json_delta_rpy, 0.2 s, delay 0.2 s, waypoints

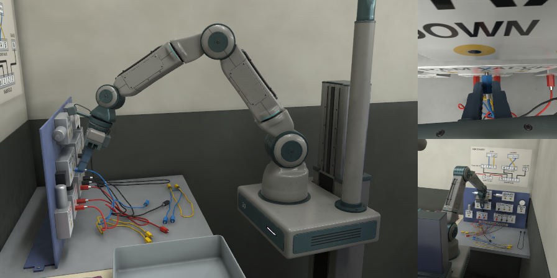R 662 -146 211, 43 -1 -90, -3 -100 -1, 12. Base. Camera 648 1034 555, -30 -92 -23, -95 31 -1

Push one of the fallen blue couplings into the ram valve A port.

{"arm": {"position": {"x": 3.2, "y": 1.9, "z": 2.3}, "rotation": {"roll": 0.2, "pitch": 6.9, "yaw": -2.5}, "grip": 0.00}, "base": {"forward": -0.3, "left": 0.0, "turn_left": 0.0}}
